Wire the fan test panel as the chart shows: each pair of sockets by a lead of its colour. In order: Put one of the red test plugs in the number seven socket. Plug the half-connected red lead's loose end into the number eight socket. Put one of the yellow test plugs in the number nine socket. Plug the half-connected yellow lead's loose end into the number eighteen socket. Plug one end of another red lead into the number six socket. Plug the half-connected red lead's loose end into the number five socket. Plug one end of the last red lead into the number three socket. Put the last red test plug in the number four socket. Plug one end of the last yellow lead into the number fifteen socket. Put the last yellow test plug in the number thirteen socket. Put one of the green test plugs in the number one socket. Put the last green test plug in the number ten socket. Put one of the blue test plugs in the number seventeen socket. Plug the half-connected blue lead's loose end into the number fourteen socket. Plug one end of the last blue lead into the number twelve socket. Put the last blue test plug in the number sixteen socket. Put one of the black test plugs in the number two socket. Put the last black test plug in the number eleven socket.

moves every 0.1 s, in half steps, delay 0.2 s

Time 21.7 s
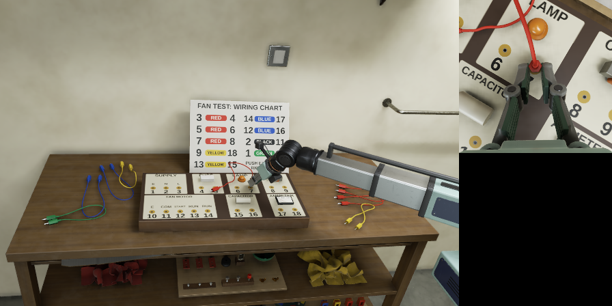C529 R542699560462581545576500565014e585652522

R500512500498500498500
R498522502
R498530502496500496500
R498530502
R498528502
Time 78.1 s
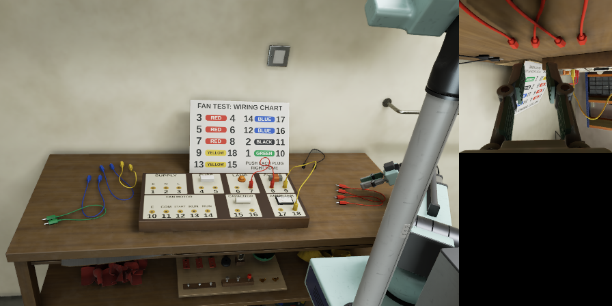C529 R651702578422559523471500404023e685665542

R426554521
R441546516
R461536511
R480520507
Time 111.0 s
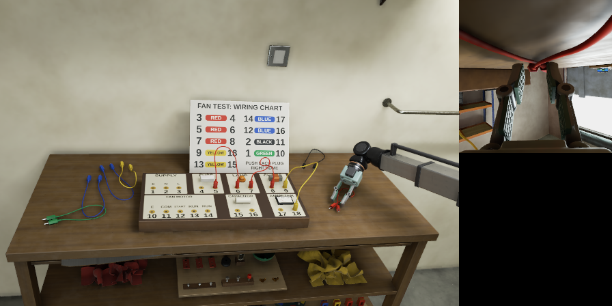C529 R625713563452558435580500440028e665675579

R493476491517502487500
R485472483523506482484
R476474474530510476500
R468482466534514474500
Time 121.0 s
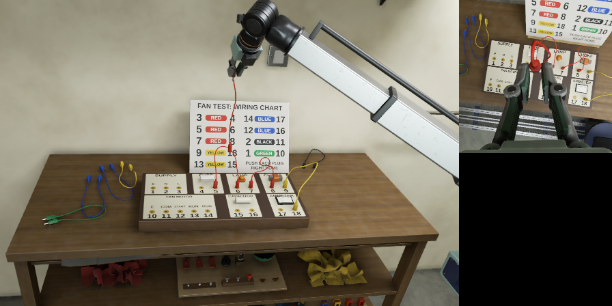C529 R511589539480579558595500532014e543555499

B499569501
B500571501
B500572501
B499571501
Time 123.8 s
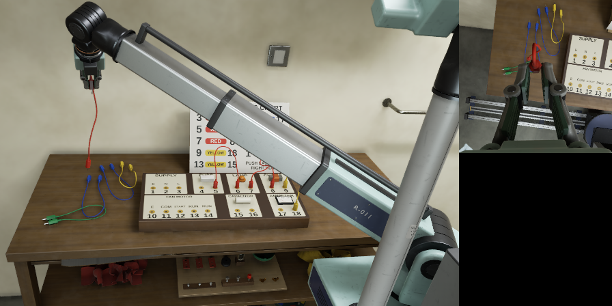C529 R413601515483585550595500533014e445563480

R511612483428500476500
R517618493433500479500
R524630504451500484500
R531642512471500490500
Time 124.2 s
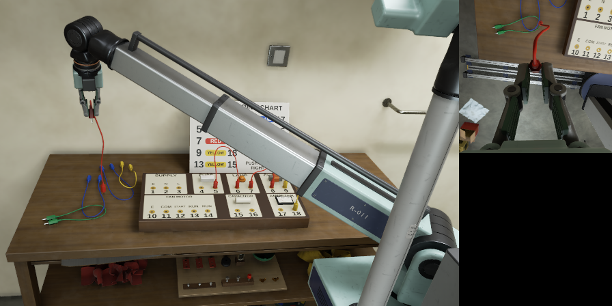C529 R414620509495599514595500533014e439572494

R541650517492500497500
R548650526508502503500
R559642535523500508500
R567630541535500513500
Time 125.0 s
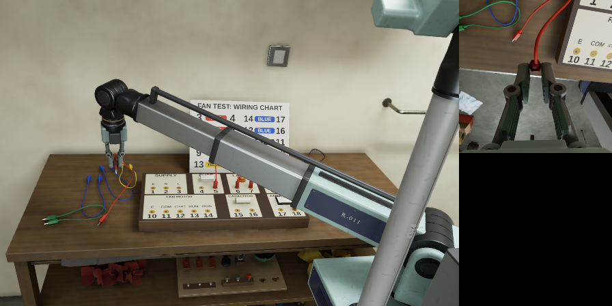C529 R429665517497600509595500532014e453612503

R610546581551500518500
R614540583551500516500
R616538585545500516500
R618544586539500513500
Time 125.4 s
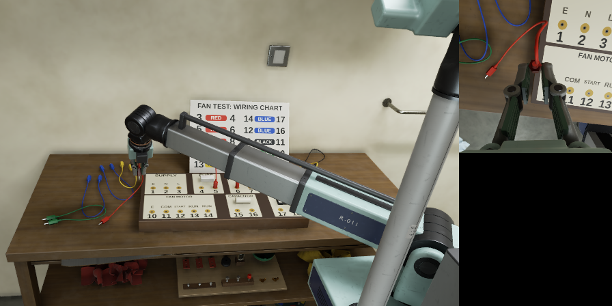C529 R445676529488592536595500532014e475626498

R610556577525500508500
R597566564516500503500
R571562544
R548550528
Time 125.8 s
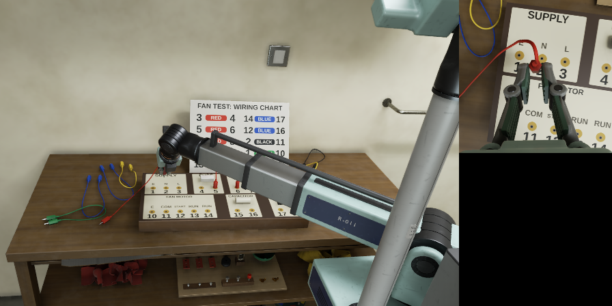C529 R464684543481581556595500532014e497639499

R525530512
hold
hold
hold
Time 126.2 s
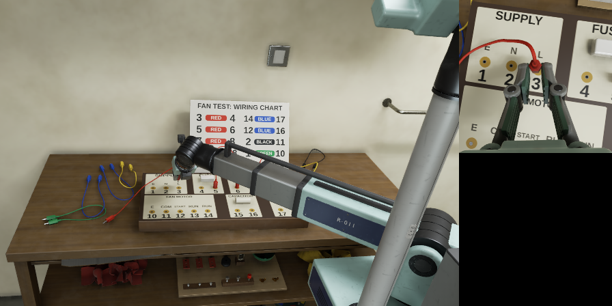C529 R474692549480579558595500532014e506647503

hold
hold
R500508500500500502500
R500518502502500502500
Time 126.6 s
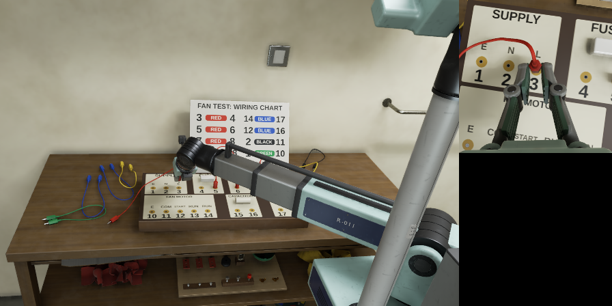C529 R474693549481579558595500532014e507648503

R500524502
R500526500
R500522500
R500520500
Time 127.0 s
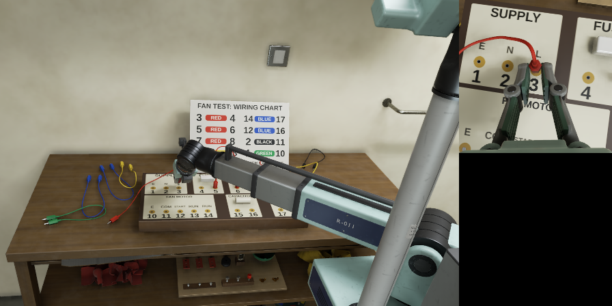C529 R474696549480578559595500532014e507650503

R500514500
R500512500
hold
hold
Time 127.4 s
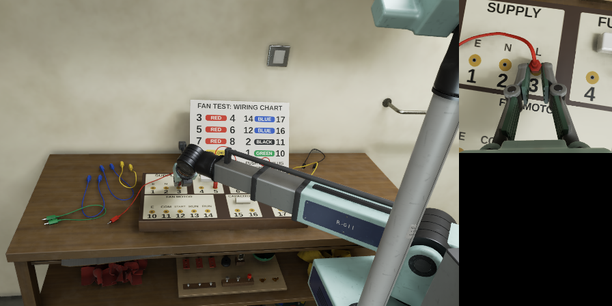C529 R474699549480578559595500532014e507653503

hold
R498514502496500498500
R498524502
R498530504494500498500
R498530504
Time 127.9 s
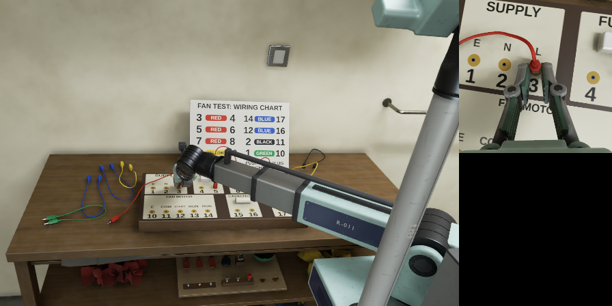C529 R474699549480578559595500532014e507653503

R498528504
hold
hold
R498512502
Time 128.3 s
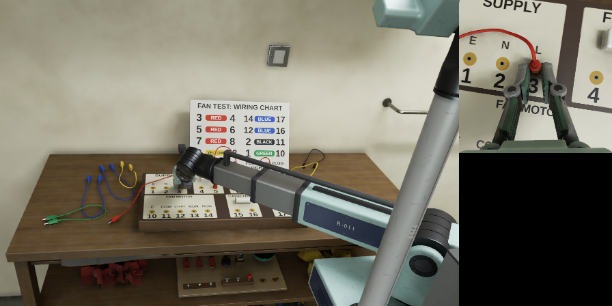C529 R474702549480579558595500532014e506655503

R498506502
R498502502498500500500
R498498502
hold
hold
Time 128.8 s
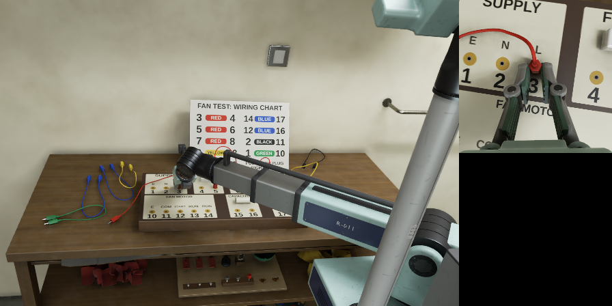C529 R474702549480579558595500532014e506655503

R498498502500500500514
hold
hold
hold
hold
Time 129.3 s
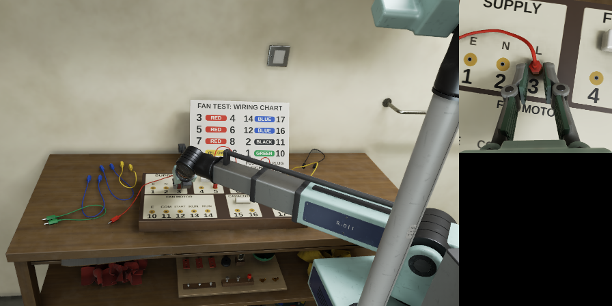C529 R474701550480579558595500532027e506655504

hold
R505490490
R508474479
R513444457
R517420439498502500500
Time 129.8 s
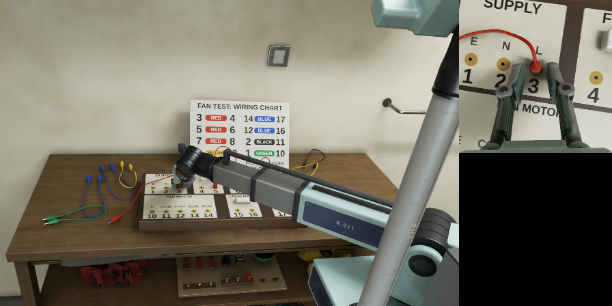C529 R474701549480579558595500532028e506654504

R504402424490508497500
R484404419478516494500
R457426430461528491500
R440452449447538488500
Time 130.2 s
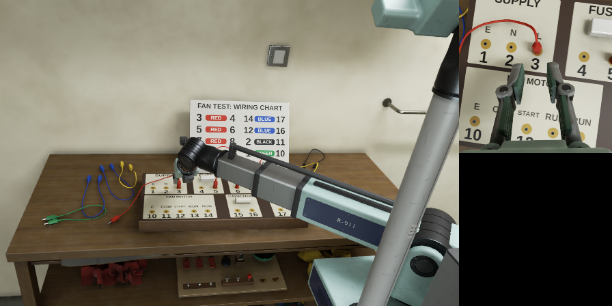C529 R476690541481580557595500531028e508645496

R430478468435544489500
R427492482428548492500
R429504490426550498500
R430510496426550502500
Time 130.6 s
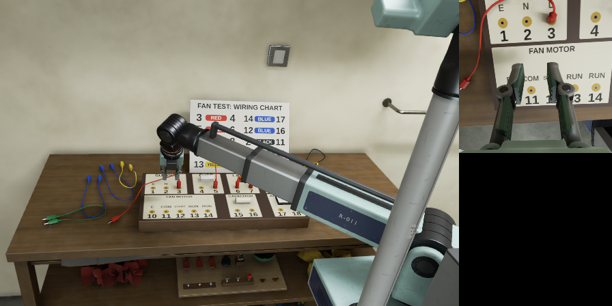C529 R467680530496594533600501510028e494630498

R432514499427550508500
R434518501427550514500
R436522501428550518500
R440526499430550525500
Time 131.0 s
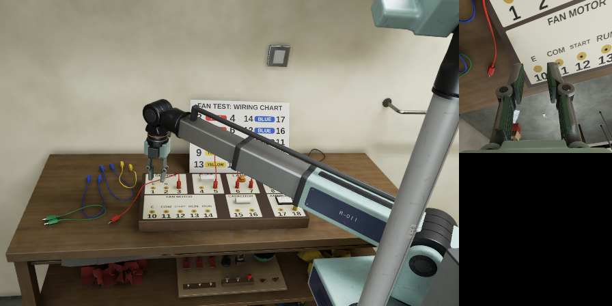C529 R457681529499600497599501485028e479627518

R442532499432550529500
R442536497435550533500
R440552497443544534500
R440564497453538530500
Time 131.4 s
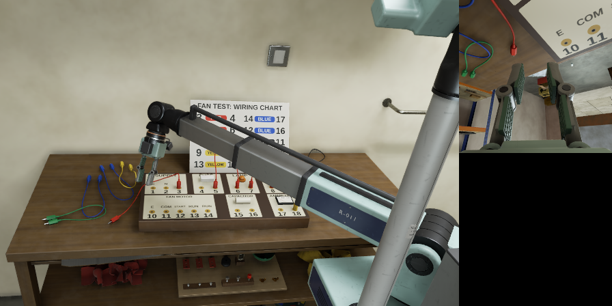C529 R446686529478588458589500454028e478635536

R450564496470526522500
R462554495483514513500
R480532496494506506500
hold
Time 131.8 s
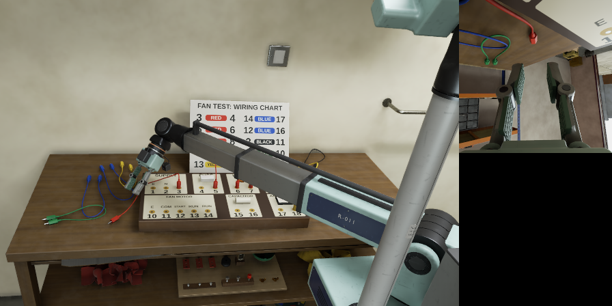C529 R437695528456571445578500438028e481652544

R498506500
hold
hold
hold
R494508494500500500495
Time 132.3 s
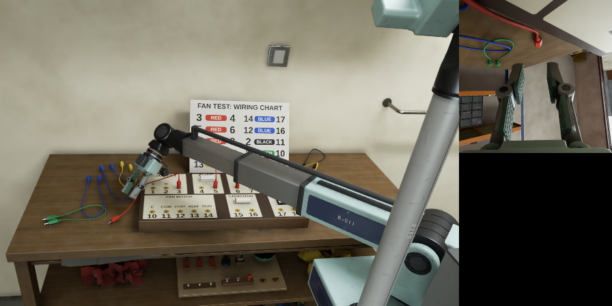C529 R435698528454569444577500436028e480657544

R489516485
R478536470500498500500
R469550455500496500500
R464564447
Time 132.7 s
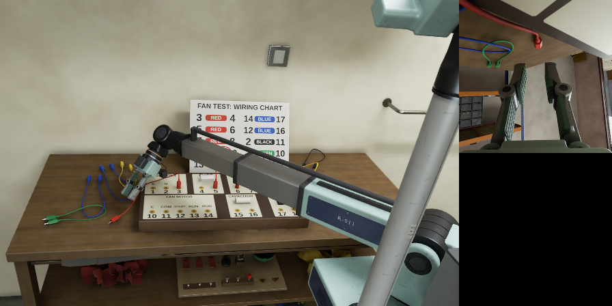C529 R434700527454569444577500436023e480658544

R462566445
R469558457500498500500
R476542468
hold
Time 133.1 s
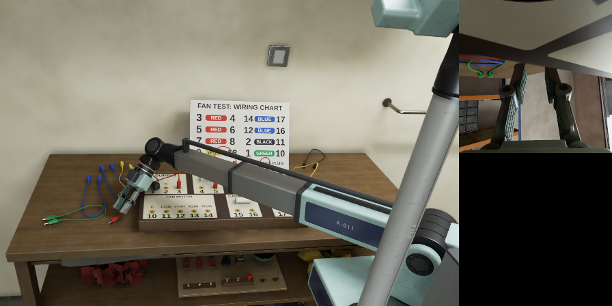C529 R428710518455569443578500438023e475666537

hold
hold
R500500500500500500477
hold
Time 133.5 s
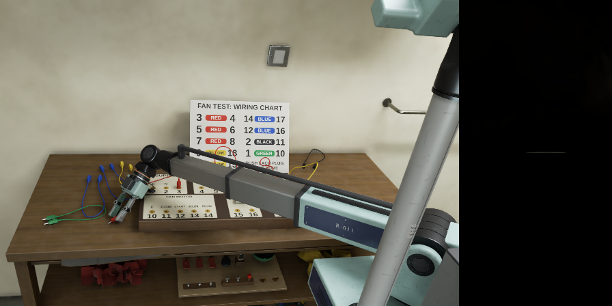C529 R426714515456569443579500438023e472671534

hold
hold
hold
hold
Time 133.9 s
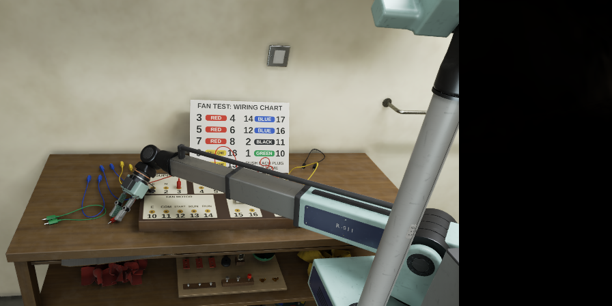C529 R426714515456569443579500438014e472671534

R504488502
R508470507
R517436513504498498500
R526408520508496495500
R532382525517488487500
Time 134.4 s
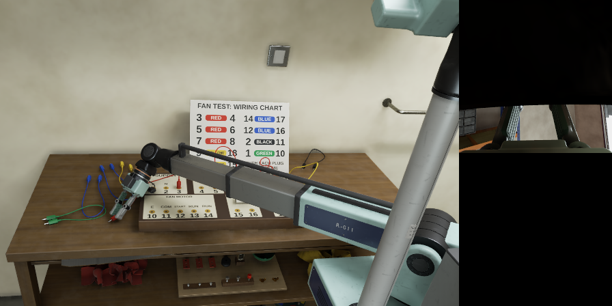C529 R427711516456569443579500438014e472670534

R538372527525482482500
R546378530536474475500
R558392533544468471500
R573416538553464470500
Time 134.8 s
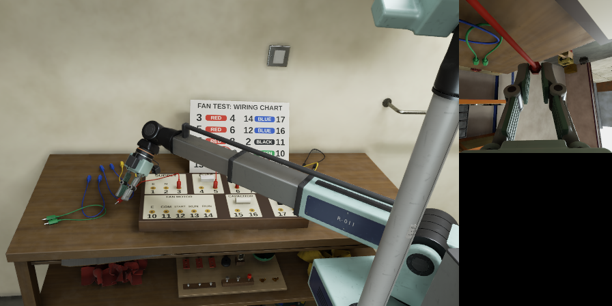C529 R432693520464578448583500444014e473651536

R589436541558462473500
R601452544560462475500
R607460545562462477500
R609466547564462479500
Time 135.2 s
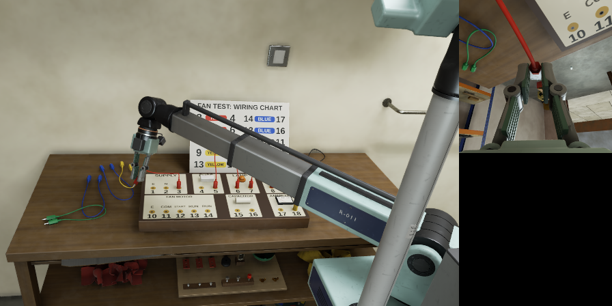C529 R444679526486594469592501461014e472629532

R609468547566462483500
R611470547567460487500
R613470545567460491500
R613470545567460495500
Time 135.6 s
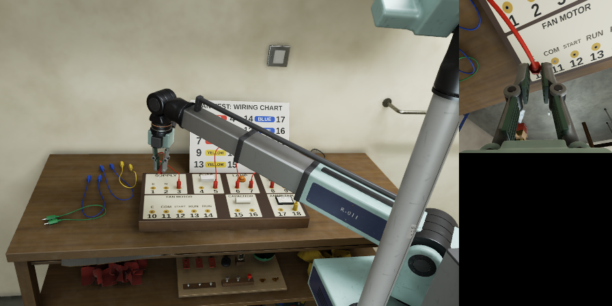C529 R462673534500600502598501482014e481620521

R615474547566462497500
R616482549566464501500
R614498549562464505500
R591542543556468506500
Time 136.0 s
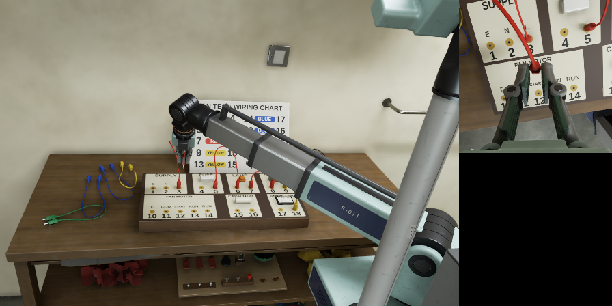C529 R480668542498592538600501504014e499619508

R561588537546474506500
R528618530532482505500
R508624525520488504500
R500602520
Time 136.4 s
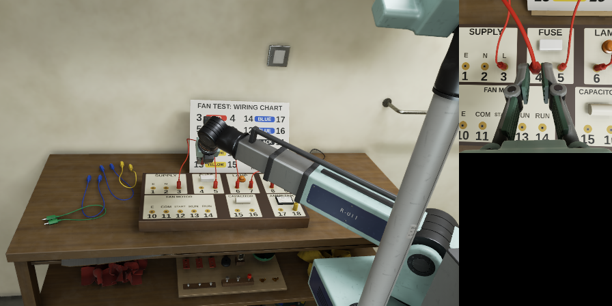C529 R494675549487577563598500521014e521631500

R499574514504496502500
R500542506
R500520502
hold
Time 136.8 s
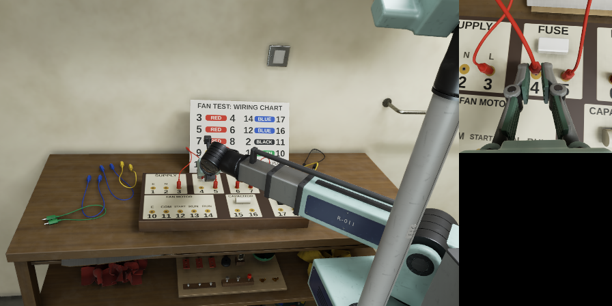C529 R494691552483572567597500525014e525649500

hold
hold
R498508500
R498516498
R498522498
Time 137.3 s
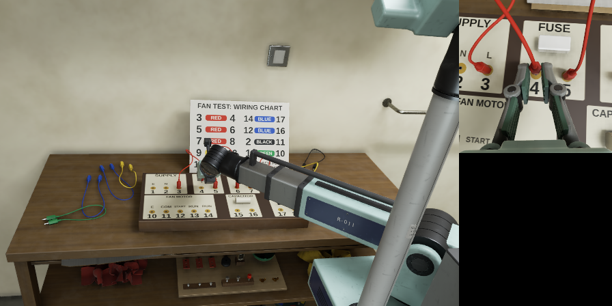C529 R494693552482572567597500525014e525651500

R500524498
R500522500
R500520500
R500516502
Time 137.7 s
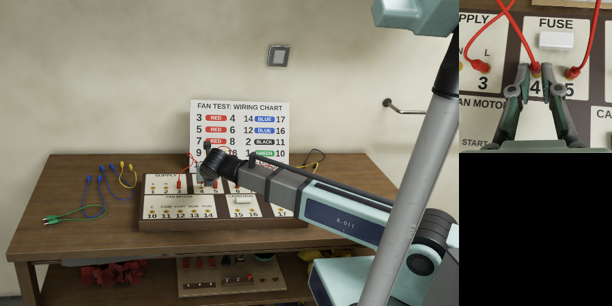C529 R494696552482572567597500525014e525653500

R500512502
hold
R500504502498500500500
hold
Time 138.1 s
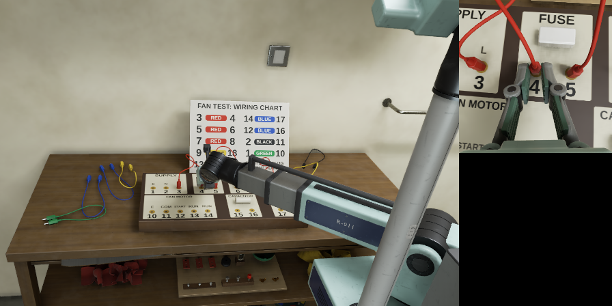C529 R494699552483572567597500525014e525656500

hold
hold
R500512502
R498522502498500500500
R498528504496500498500
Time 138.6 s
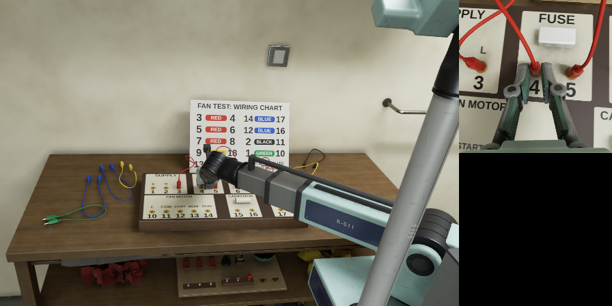C529 R494699552482573566597500525014e525656500

R498530504
R498526504
hold
hold
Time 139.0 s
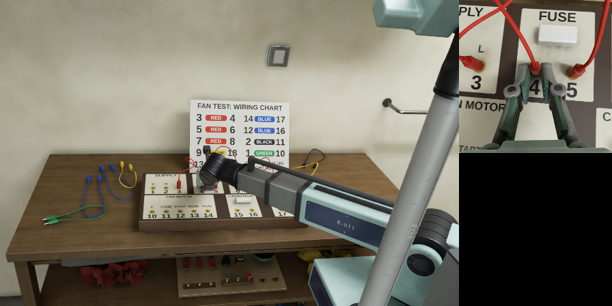C529 R494701552483573566597500525014e524657501

hold
hold
R500510502
R500506500
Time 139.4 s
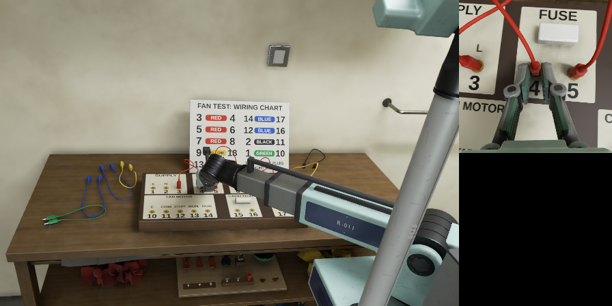C529 R494702552483573566597500525014e524658501

R500500500498500500500
R500498500
R500496500
hold
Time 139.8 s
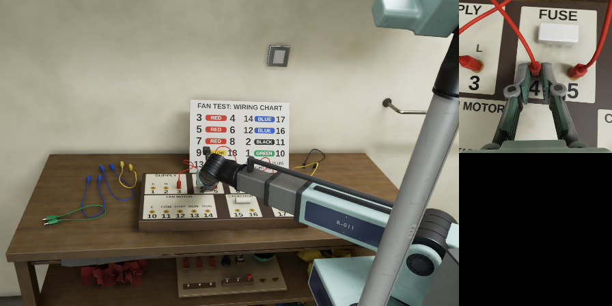C529 R494702552483573566597500525014e524658501

hold
R500496498500500500514
hold
R500498498
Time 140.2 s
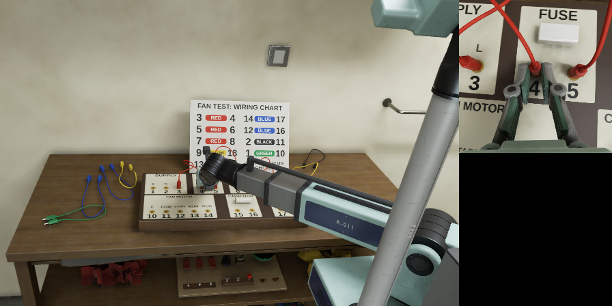C529 R494702553483574565597500525014e524657501

hold
hold
hold
R503490490
R506474476
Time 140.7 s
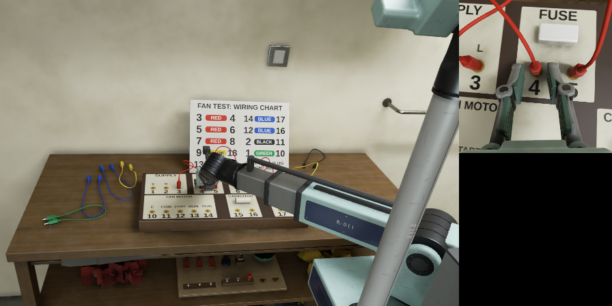C529 R494701552483574565597500525028e524657501

R512446453
R517420431
R516394419498494500500
R512376419494486498500
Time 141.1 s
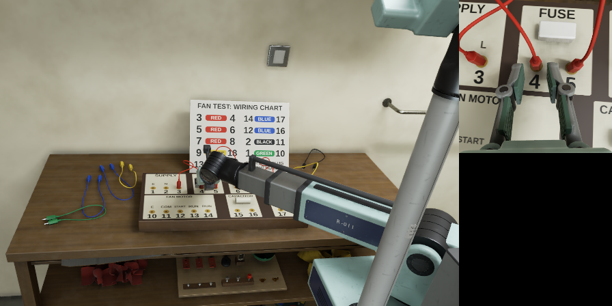C529 R495698549483574565597500525028e525654498

R499370442484470495500
R482374471477454490500
R464390503471438486500
R450408524469428482500
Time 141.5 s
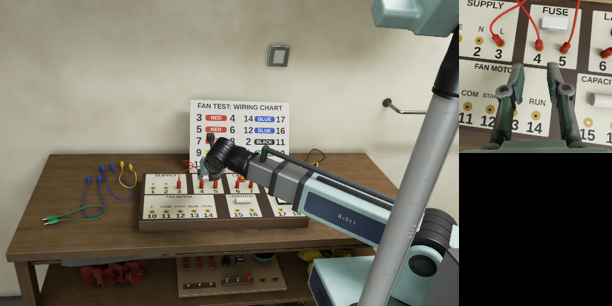C529 R497679537479576562595500532028e530637488

R441430539468424477500
R434448543470422474500
R430464545472420470500
R428474544477420466500
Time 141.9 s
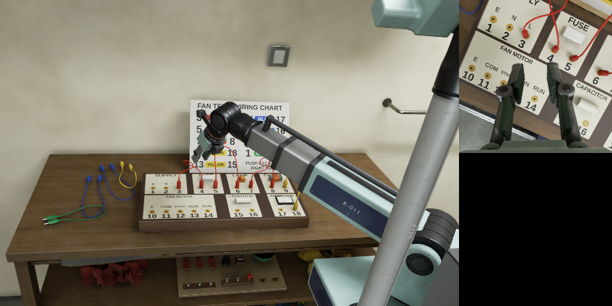C529 R490663538469587538577499564028e528618502

R428484546481420464500
R426492546485422461500
R424502544489422459500
R422510542493422459500
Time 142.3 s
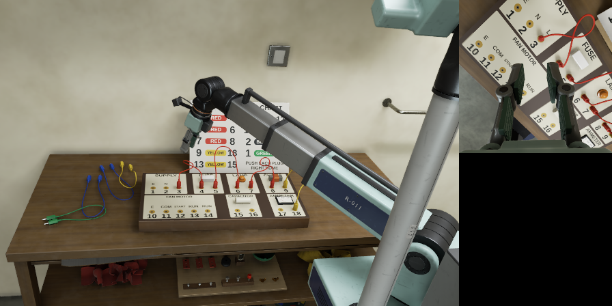C529 R480658545473595515547499588028e512609523

R423518538497422458500
R427524538501422458500
R427530536507422458500
R429534535511420461500
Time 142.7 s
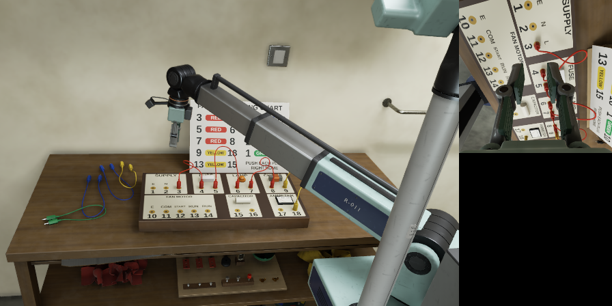C529 R467659553496600500498499600028e488607537

R429538531517420461500
R432540529521420464500
R434542527527422466500
R436544525528422470500
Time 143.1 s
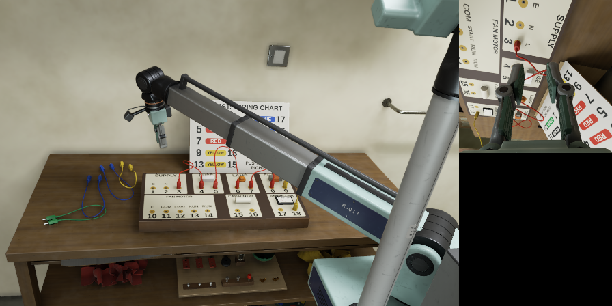C529 R455664558517598509455500589028e466612540

R438546525532420474500
R440548523536420477500
R442550524538420481500
R442552524539420485500
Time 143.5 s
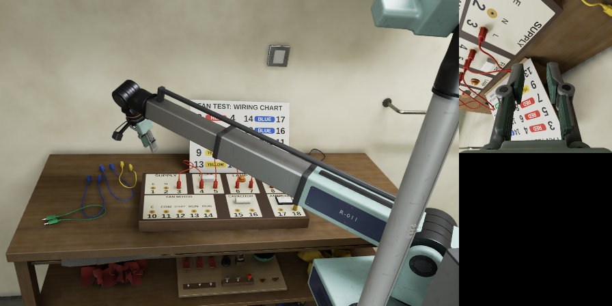C529 R444671563525591533420500561028e451622532

R442554526541422489500
R440558527542422495500
R435566535540424499500
R430574543538428503500
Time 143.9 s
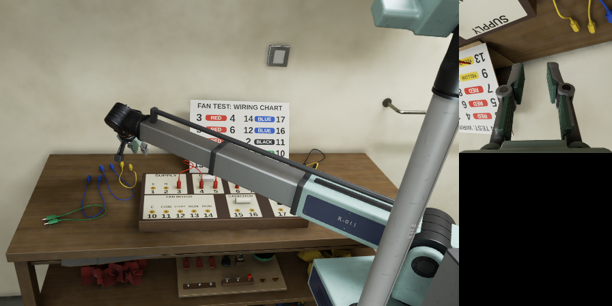C529 R434680567512579560402500520028e450636521

R426580552532442507500
R427582558524456506500
R443568556514474505500
R464550547
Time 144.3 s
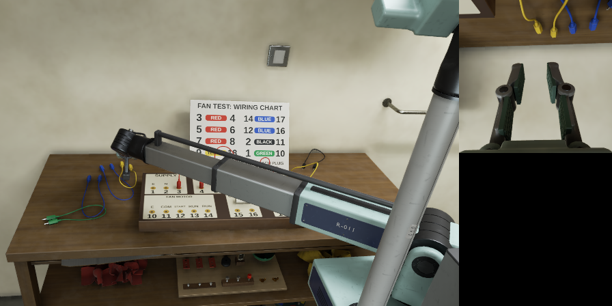C529 R423691573485564576402501480028e454654519

R484526529
R495512514500498502500
hold
hold
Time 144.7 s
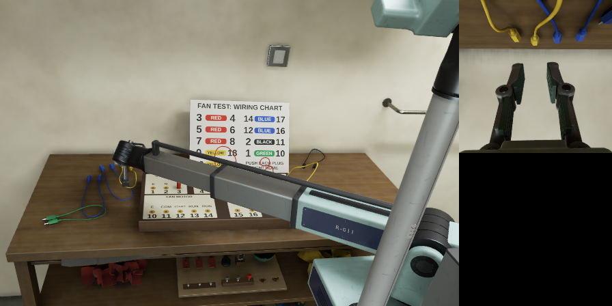C529 R416700581475559577405501469028e452665526

hold
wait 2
R497506510500500500495
R492514519
R487528541500504500500
